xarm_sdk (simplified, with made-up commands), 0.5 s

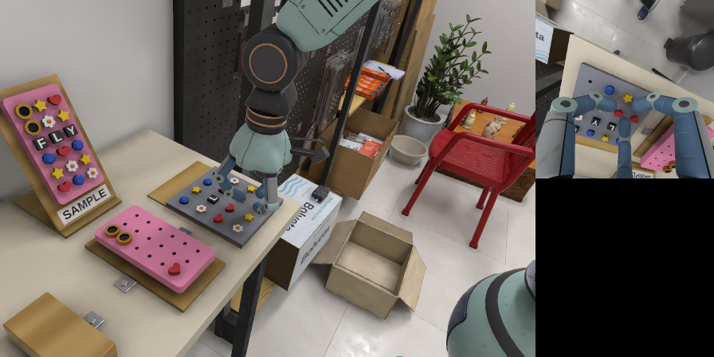R 398 200 48, -1 1 -100, -21 98 1, 25, tips 0 -20 133, 17 10 133, -18 10 132. Base. Camera 71 549 464, 52 -60 -60, -67 -73 15
arm.set_servo_cartesian([397.7, 199.7, 47.7, 179.2, -0.3, -167.8])
arm.set_gripper_position(148)
arm.move_thumb(0.0, -20.5, 132.6)
arm.move_index(17.3, 10.4, 132.9)
arm.move_middle(-17.7, 10.1, 132.3)
base.move(0.0, 0.0, 0.0)

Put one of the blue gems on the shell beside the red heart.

arm.set_servo_cartesian([404.7, 172.0, 27.6, 179.8, 0.0, -164.0])
arm.set_gripper_position(149)
arm.move_thumb(0.0, -20.7, 132.5)
arm.move_index(17.1, 10.4, 132.9)
arm.move_middle(-17.9, 10.2, 132.2)
base.move(0.1, 0.1, 0.0)
